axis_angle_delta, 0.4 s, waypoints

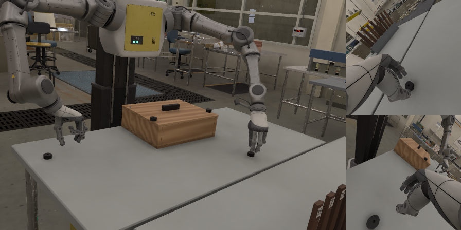R 399 -506 67, 0 3 -100, -4 100 3, 41, tips 14 22 135, 26 79 135, 7 79 135, -11 43 71. L 750 132 42, 2 -2 -100, -76 65 -2, 41, tips 14 -22 134, 25 -80 136, 6 -79 135, -11 -44 71. Base. Camera 1405 -973 529, -69 66 -30, 67 74 10

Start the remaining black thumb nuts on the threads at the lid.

right position: -2.9 -7.2 -2.6; rotation: -0.05 0.03 1.00 7.8; gripper: 4.1; thumb: 0.0 0.0 0.0; index: 0.0 0.1 0.1; middle: 0.0 0.0 0.0; ring: 0.0 0.0 -0.1
left position: 0.0 0.1 0.0; rotation: 0.05 -1.00 -0.02 0.2; gripper: 4.1; thumb: -0.1 0.0 0.0; middle: 0.0 0.0 0.0; ring: 0.0 0.0 0.0
base: 0.0 0.0 0.0
